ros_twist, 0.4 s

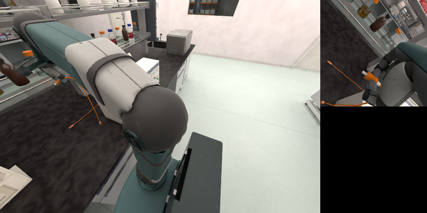R 502 -83 1311, 12 -14 -98, 99 -6 13, 1, tips 18 35 106, 19 56 108, 7 45 63. Base. Head -66 46. Camera -27 99 1559, 29 -64 -72, -91 -41 0

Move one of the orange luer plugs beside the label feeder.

twist: {linear: {x: -0.016, y: -0.004, z: -0.045}, angular: {x: 0.01, y: 0.02, z: -0.02}}
gripper: {position: 0.000}
thumb: {thumb_x: 0.000, thumb_y: 0.000, thumb_z: 0.000}
index: {index_x: 0.000, index_y: 0.000, index_z: 0.000}
middle: {middle_x: 0.000, middle_y: 0.000, middle_z: 0.000}
cmd_vel: {linear: {x: 0.000, y: 0.000}, angular: {z: 0.000}}
head: {pan: 0.00, tilt: 0.00}
